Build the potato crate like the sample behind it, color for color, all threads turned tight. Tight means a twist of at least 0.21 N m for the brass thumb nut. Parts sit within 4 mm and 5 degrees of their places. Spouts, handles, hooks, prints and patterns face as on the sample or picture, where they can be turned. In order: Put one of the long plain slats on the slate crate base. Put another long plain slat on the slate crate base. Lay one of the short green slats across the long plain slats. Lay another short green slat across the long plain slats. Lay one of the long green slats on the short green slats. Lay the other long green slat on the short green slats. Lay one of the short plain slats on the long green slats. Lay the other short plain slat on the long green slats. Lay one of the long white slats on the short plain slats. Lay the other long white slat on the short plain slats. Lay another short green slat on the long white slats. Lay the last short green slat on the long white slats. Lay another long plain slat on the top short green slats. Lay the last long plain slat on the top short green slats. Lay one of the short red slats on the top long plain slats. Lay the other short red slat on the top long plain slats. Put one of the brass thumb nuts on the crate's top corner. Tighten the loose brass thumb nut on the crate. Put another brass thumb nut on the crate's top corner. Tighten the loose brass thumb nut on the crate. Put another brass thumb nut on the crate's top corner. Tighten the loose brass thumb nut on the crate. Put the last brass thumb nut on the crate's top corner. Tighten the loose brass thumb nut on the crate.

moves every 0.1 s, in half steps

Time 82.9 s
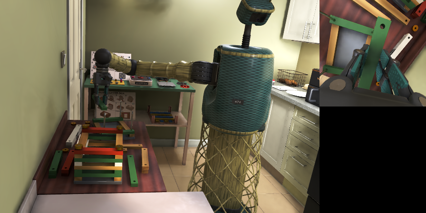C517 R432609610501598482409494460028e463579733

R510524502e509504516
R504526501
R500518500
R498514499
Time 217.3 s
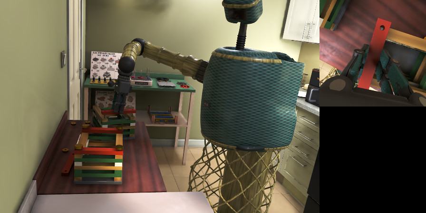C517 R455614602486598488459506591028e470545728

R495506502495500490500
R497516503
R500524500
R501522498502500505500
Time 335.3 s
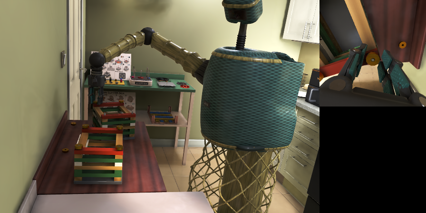C517 R419618643500600500402500522037e483527739

R502500501500400500500
R502500501500402500500
R501498498499402502500
R501500498499400502500
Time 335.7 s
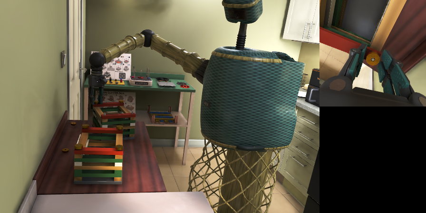C517 R419618643500600500419500441037e483530741

R501500498502400501500
R501494498502414501509
R501484498500452500500
R498472499500484500500
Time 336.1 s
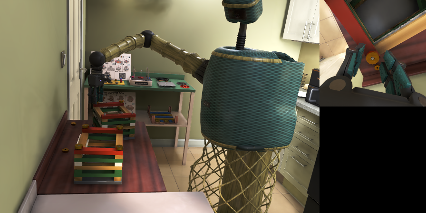C517 R419616643500600500457500409046e483531741

R487458500500490500500
R471458498501486503500
R455476496501478503500
R444498496501470503500
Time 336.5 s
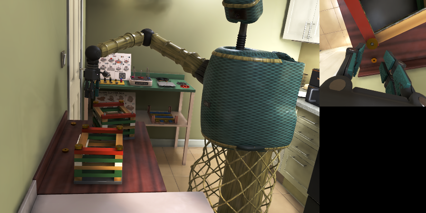C517 R411609643499600500471500404046e482529739

R442520495502466505500
R442536495502466507500
R444550496500464506500
R448556497500466506500
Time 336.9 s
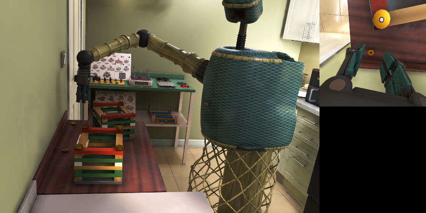C517 R398618643495600500497500400046e477531733

R452560497500470506500
R456558497500472506500
R467548498500478504500
R477536498499484504500
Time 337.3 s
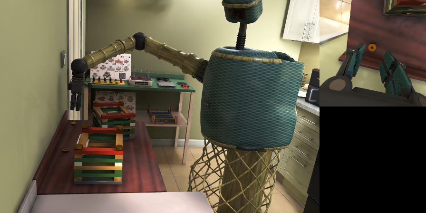C517 R389629643493600499516500401046e472536728

R485526499499488504500
R490516498499492502500
R494510498
R496506499500498500500
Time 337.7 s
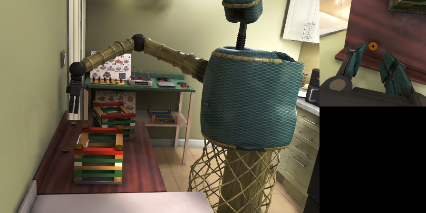C517 R387633642492600498521500402046e470538727

hold
hold
R503510499499500502496
R503524499
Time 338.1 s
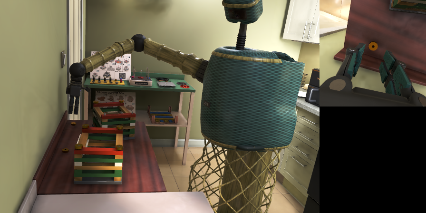C517 R387635642491600498522500402046e470538727

R503544499
R501558498e488526491
R501560498e488528491
R501550498e490522492
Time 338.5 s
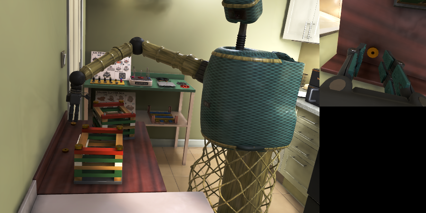C517 R387647642492600498522500402042e468543725

R503536499
R503526499
R501516498
R500508500
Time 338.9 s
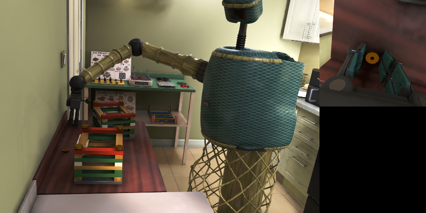C517 R387652642492600498522500402042e467545724

R502504501
hold
R501498498502500501460
R501498498502500501460
